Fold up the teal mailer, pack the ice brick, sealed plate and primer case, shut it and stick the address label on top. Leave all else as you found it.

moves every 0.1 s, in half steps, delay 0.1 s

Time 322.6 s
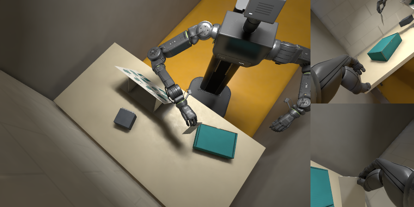C570 R540744307534581452542441431000t514536603i518543605m504542606r490538601l477540592e487735411 L664784312463591483564538567031t512483604i518439605m503439605r490438603l477437592e717744406

R607588501475462482500 L443490461537528495500
R606588499475462482500 L443490461536528493500
R606586495475464482500 L443490461536528493500
R606578479482474488500 L446490460536526493500
R603566468489486494500 L451490460536524493500e464486377
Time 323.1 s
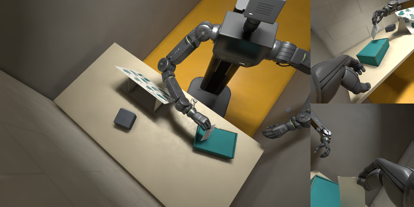C570 R564762306557567451549425455000t513536603i518542605m504542606r490538601l477540592e502756407 L651783305467593517579517559031t512483604i518439605m503439605r490438603l477437592e722733375

R575544471495494498500 L453490459534524494500
R540522486 L445490462532526493500
L434488462515530489500e422550411
Rt500534478m501490494r500497498 L428484463495534487500e429524417
L425484462479536485500e438500424
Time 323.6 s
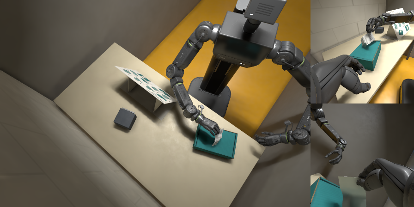C570 R576770301560564452550423460000t513535604i517541605m504540605r490539602l477540592e515764401 L641781297478588542589500545031t512483604i518439605m503439605r490438603l477437592e711737352

L428484463472536486500e442490429
Rm502489493 L431486464470534486500e442488433
L433486463470534486500e441482436
L431488464470534486500e440476439
L431488464470536485500e435472438
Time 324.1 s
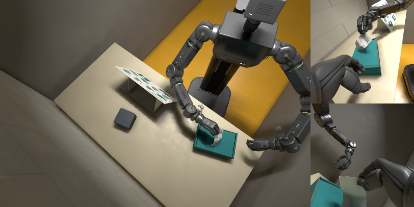C570 R576769301560564452550423460000t513535604i517541605m503540605r489539601l477540592e515764401 L626779288498596528598496520031t512483604i518439605m503439605r490438603l477437592e698736337

L431488466470536485500e435468443
L431488466472536484500e432464446
L433488465472534486500e431460449
L434488467472534486500e429466456
L453490476478524490500e448476470
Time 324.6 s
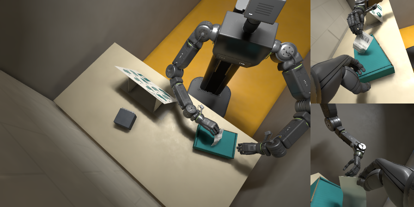C570 R575769301560564452550423460000t513535604i517541605m503540605r489539601l477540592e515764401 L612777279514599507599487496031t512483604i518439605m503439605r490438603l477437592e684729325

L474494489e470490485
Rt499533479m501490494r501496498
hold
hold
hold
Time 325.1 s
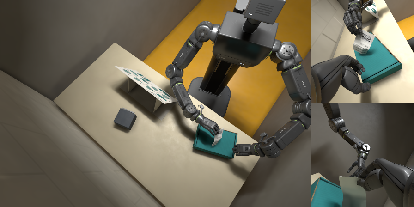C570 R576769301560564452550423460000t513535604i517541605m504540605r489539601l477540592e515764401 L608776276517598498598483489031t512483604i518439605m503439605r490438603l477437592e678726321

hold
hold
R499498503 L499498503
hold
R497498503
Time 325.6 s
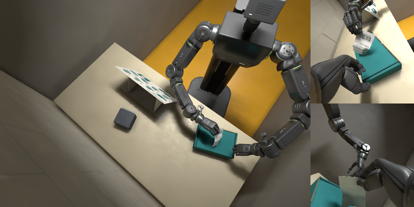C570 R575769301560564452550423460000t513535604i517541605m504541606r490538601l477540592e515764401 L608777276517598498598483489031t512483604i518439605m503439605r490438603l477437592e678726321

hold
L499498503
hold
hold
R501484502500504500500
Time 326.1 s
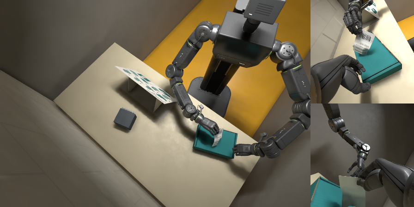C570 R575769301560564452550423460000t513535604i517541605m504541606r490538601l477540592e515764401 L608777276517598498598483489031t512483604i518439605m503439605r490438603l477437592e678726321

R501472502500508500500
R504474494500520500500
R508486488500530500500
R514496481500536500500e482482492
R516498480497536499500e507502495
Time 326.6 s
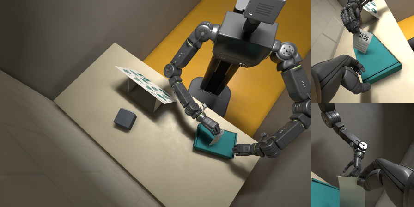C570 R576766300555564447546423455000t513535604i517541605m504541606r490538601l477540592e512762401 L608776276517598498598483489031t512483604i518439605m503439605r490438603l477437592e678726321

R520496481495536498500e558544510
R520498481495536498500
R511502485499530498500
R503502492500520500500
R497502499
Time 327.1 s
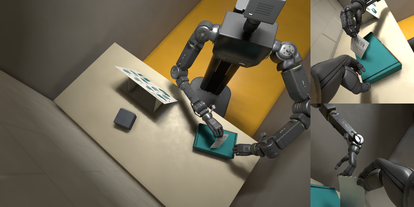C570 R579766295541563433533422447000t513535604i517541605m504541606r490537601l477540592e523770403 L608776276517598498598483489031t512483604i518439605m503439605r490438603l477437592e678726321

hold
hold
R499500503
R501504502t497529483i497477486m501491495r500499500
R499512498t495524487i498480488m501493496r500500501
R496520500t495520490i498482490m501494496r500501501
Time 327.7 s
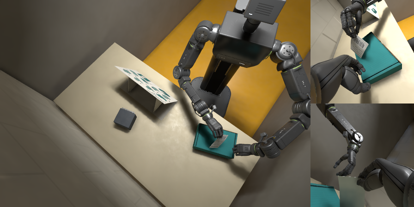C570 R578766294538563432531422445000t513535604i517541605m503541606r490537601l477540592e527772404 L608777276517598498598483489031t512483604i518439605m503439605r490438603l477437592e678726321

R490524513t495517492i498484492m502493496r500499500
R485526526t496516493i498485493m500494497r501498499
R486530534t497515493i498486493m500495497
R486532534t498515494i498487494
R487534531t498515494i498489495
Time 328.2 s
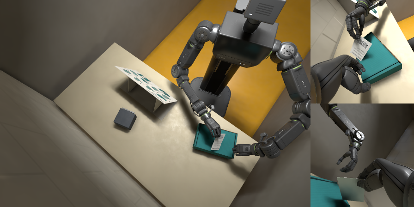C570 R577772297537563432531422445000t511533604i518540605m504542606r489540602l477540592e524772407 L608777276517599498598483489031t512483604i518439605m503439605r490438603l477437592e678726321

R488536529502500499500t499515494i498490495 L485502506
R489538526504500500500i498491495m500496498 L450510516
R490540524508500503500 L416520527
R491542521509500505500 L395524533
R492542518509500507500t500514495 L387526536
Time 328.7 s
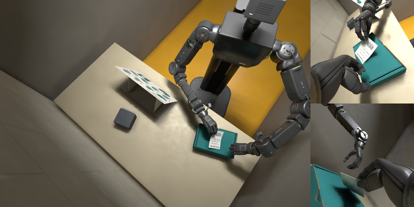C570 R574780303537564433531423444000t510533604i518540604m503542606r490540602l477540592e520771412 L601778278517598498598483489031t512483604i518439605m503439605r490438603l477437592e674727320

R494542516509500507500 L387526536
R496536512509500505500 L399534534498502501500
R497524508 L429548523
L461552516
L486538508
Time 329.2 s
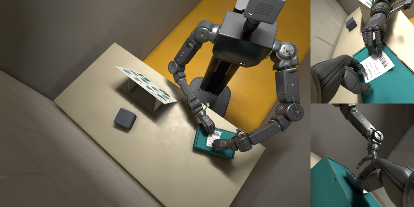C570 R573788305535570437534428439000t510533604i518540604m503542606r490540602l477540592e519772414 L579785285518598498598482488031t512483604i518439605m503439605r490438603l477437592e657732319

Rt501514495
hold
hold
hold
Rt502514495i498491496r501497498
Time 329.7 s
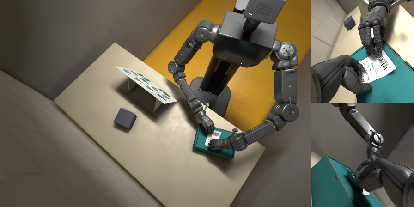C570 R573789305534570437534429439000t510533604i518540604m503542606r490540602l477540592e519772414 L577790286517598498598483488031t512483604i518439605m503439605r490438603l477437592e655734320

R503498501
R505498502 L503498501
Rt503515494i502489495r500498499
Rt503513495i502490495m501497498r500499499
Rt503510497i502492497m500498499
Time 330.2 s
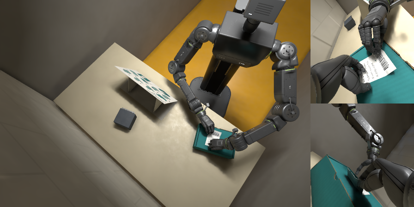C570 R573789305535570437534429439000t510532604i515540604m503542606r490539601l477540592e520772414 L578790285517598498598483488031t512483604i518439605m503439605r490438603l477437592e655734320

hold
Ri501493497r500500499
Rt502511496
L501502502
Rt502512496i498494498r500501500 L501508502
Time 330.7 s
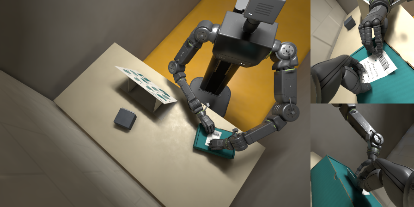C570 R573789306535570437534429439000t512532604i518540605m503542606r490539601l477540592e520772415 L578790285517598498598483488031t512483604i518439605m503439605r490438603l477437592e655734320

Rm501497498 L501514502
Rt501512496i498493497m501496498r500501501 L501514502
Rt501512495i499492496 L501512502
Rt502514495i500490496m500495498 L503514501i499499500
Rt502515495r500499500 L503514501i499498500
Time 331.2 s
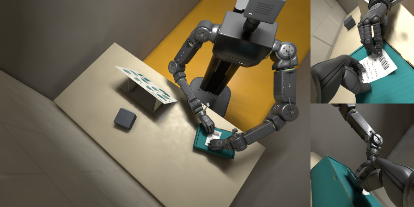C570 R573789306535570437534429439000t511532604i517540605m504542606r490541602l477540592e520772414 L577792285517599498598483488030t512483604i518441605m503440605r490438603l477437592e655735320

Rt503517494i499490495m500494497 Li499497501m500498501
Ri496492496
Rt504517493i495493497r500498499 Li499496501m501497501
hold
Ri498490496 Li500495501m501496501
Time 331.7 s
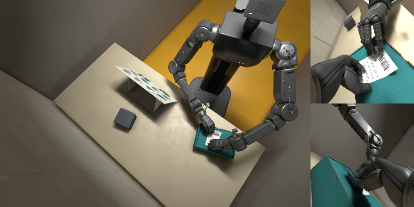C570 R573789306534570437534429439000t511533604i519540605m503542606r489540602l477540592e520772414 L577792285516599498598484488029t512483604i518441605m503441604r490438603l477437592e655735320

Rt503510496i500494497m501496498r500499500 L504514500i500494502m500496502
Rt500502500i500499500m500499500r501500500 L504518500m500495502
Rt499500500i498502500m500501500r500501500l500501500 L504520500i499493502
Rt499499500i499502501m500502500r500502500l500502500
Rt500498499i500502500m500503499r500503500l500503500 Lm500494502
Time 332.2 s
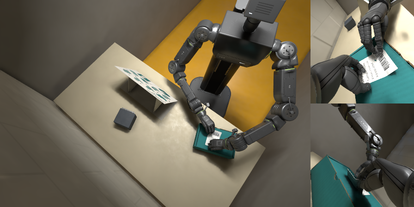C570 R573789306534570437534428439000t511532605i519540605m503543607r490540602l477540592e520772414 L577792285516599498598484488029t512483604i518441605m504441605r490438603l477437592e655735320

Rt500498500i500503500m500503500r500504500l500503500 L504522500i499492501
Rt501493499i500510500m500510499r500508500l499510500 Li499491501
Rt502490500i500512501m500510500r500511501l499511500 Lm499493502
Rt502490499i499510500m501508499 Li500490502
Rt502493500m501503500r500506501l500506500 Li500489502
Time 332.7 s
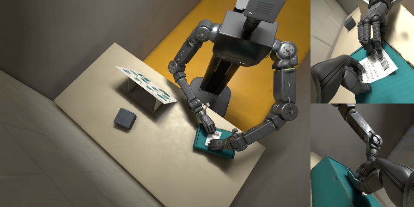C570 R573789306534570437534428439013t511524604i518549605m503551606r489548602l477549592e520772414 L577792286515599498598484488029t512483604i518442604m504441604r490438603l477437592e654735320

R497498508505502502500t501495500r500503500l500505500 Lm500492503
R487494525516506506500t501497500 Li500489502
R475492545528512510500t501499500 Li500488502
R464488558536518513500t501499500 Lm499492503
R456488555538520514500t500504500 Li499488502
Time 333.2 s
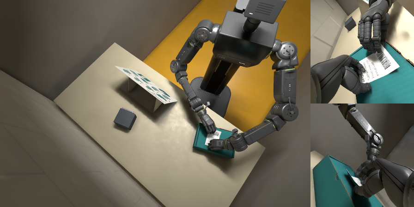C570 R572788309531575442534434433024t513518604i517554605m504554606r490555602l477557592e524775418 L577792285515599498598485488030t512483604i518440605m504439605r490438603l477437592e655735320

R450484541538522514500t499506500
R446482522540522513500i500499500r500501500 L503522501
R448484496540522513500t499501500i500501500m500501499 Li500488501
R455490469541520515500t499500500i500502500m500502499r500502500l500501500
R462494446539520516500m500502500r500501500
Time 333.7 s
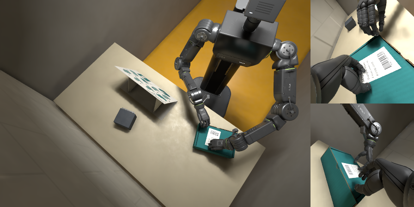C570 R562786318516591461528458414018t513523604i517554605m504554605r490555602l477557592e530778422 L577791285515599497598485488031t512483604i517440606m503439606r490438603l477437592e655735320

R468506440537518515500r500501500l500502500 Li500487501
R477524445531516511500e501476419
R482538458523512508500e489478444 Lm500493502
R490540476e482484473 Li500487500
R494532490e484492492
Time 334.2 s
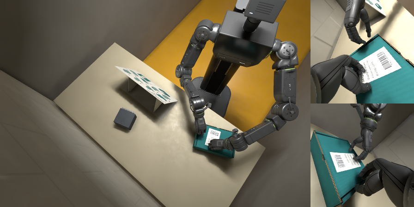C570 R555788308504599484519484403021t512522604i517556605m504557605r489557602l477559592e530773404 L577791285515599498598485488031t512483604i517440606m503439606r490438603l477437592e655735320

R497526497 Li501486500
R497520499
Rt500499501
hold
L501524502
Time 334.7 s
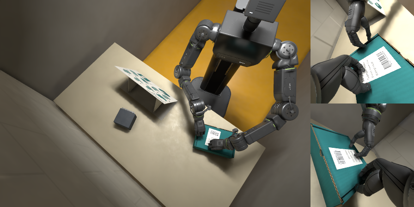C570 R555792307503599486518486403020t513524604i517556605m504556605r489557602l477559592e528772403 L578792285515599497598484488032t512483604i518438605m503438605r490438603l477437592e655735320

R499520498500500500500t500497501
Li501488501
Lm500495502
Rt500496501
L500520500m501495503
Rt500495502 L501516502m501496503
L504512516
Rt500494502 L509512533i501489501
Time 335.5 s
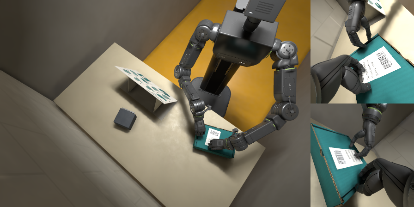C570 R555792307502599486518486403020t512524604i517556605m504556605r489557602l477559592e528772403 L578791285515599497598484488032t512483604i518438605m503438605r490438603l477437592e655735320

L516512550i500491501
R497520499 L519512557i501495501
L518512560i501499501m500497501
L518510558i501503500m500498500
Rt499494501 L518510558i501505500m500500499
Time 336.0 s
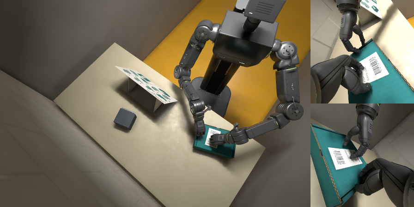C570 R555792306502599487518486403020t513523604i517556605m504556605r489557602l477559592e528772403 L580791294515599497598484489038t512483604i517429606m504436607r490438603l477437592e662736321

L519510557i501506500
L514508544i501506499m500501499
Li501505499m500502499
Rt498494502 Li501504499m500503499
Li501503500
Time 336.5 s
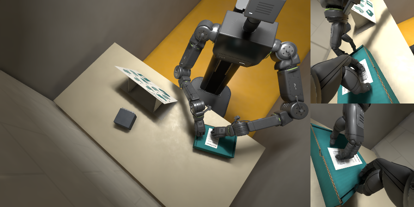C570 R555792306502599487518486403021t513522604i517556605m504556605r489557602l477559592e528772403 L583792304516599497598483489033t512483604i518437606m504437606r490438603l477437592e668737322

L500504500502500499500
hold
Rt498493501 Li500501500
R498508501 L500488500
R498474501t497493501 L500452500i499500500
